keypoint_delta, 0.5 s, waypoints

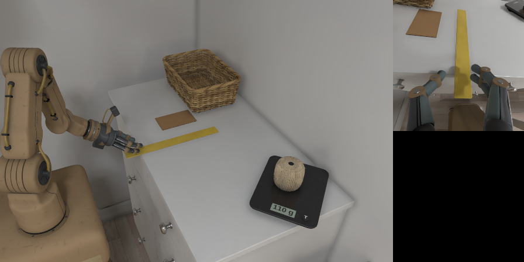R -192 665 809, 77 58 28, 45 -17 -88, 43, tips 0 -29 122, 10 28 123, -10 27 123. Camera 691, 0 61 80, 100 0 0

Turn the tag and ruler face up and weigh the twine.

R495500488495505504503498499i500500500m500500500
